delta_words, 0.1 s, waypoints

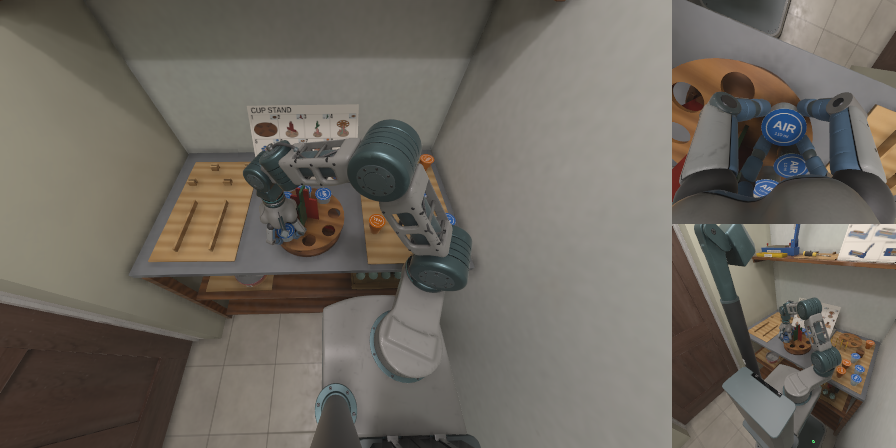R -164 624 378, 0 100 0, -91 0 41, 55, tips 0 -37 157, 36 0 157, 0 37 157, -37 0 157. Base. Camera 727, 0 84 54, 100 0 0

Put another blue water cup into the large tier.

R up 5 open 4t500498500i502500500m500502500r498500500 B500500500
